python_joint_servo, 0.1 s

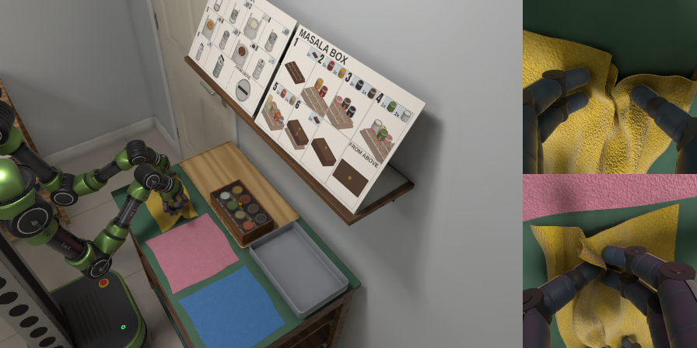R joints -15 9 122 -12 -93 -165, 514 -127 52, -3 0 -100, -100 7 3, 0, tips 0 -15 143, 12 2 143, -12 -3 145. L joints -23 12 110 -16 -86 -158, 539 55 18, -2 0 -100, 100 5 -2, 36, tips 0 27 145, 12 -26 147, -12 -26 147. Torso joints 509. Base. Camera 228 -1177 1343, 38 58 -72, 84 -55 0
right.servo_j([-0.264, 0.153, 2.121, -0.210, -1.627, -2.888])
right.gripper.move(0.000)
right.move_thumb(0.000, -0.015, 0.143)
right.move_index(0.012, 0.002, 0.143)
right.move_middle(-0.012, -0.003, 0.145)
left.servo_j([-0.408, 0.214, 1.920, -0.279, -1.508, -2.760])
left.gripper.move(0.036)
left.move_thumb(0.000, 0.027, 0.145)
left.move_index(0.012, -0.026, 0.147)
left.move_middle(-0.012, -0.026, 0.147)
torso.move(0.509)
base.move(0.000, 0.000, 0.000)

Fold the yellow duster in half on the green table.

right.move_thumb(0.000, -0.009, 0.141)
right.move_index(0.012, -0.001, 0.142)
right.move_middle(-0.012, -0.009, 0.142)
left.servo_j([-0.407, 0.214, 1.911, -0.276, -1.509, -2.757])
left.move_middle(-0.012, -0.027, 0.147)
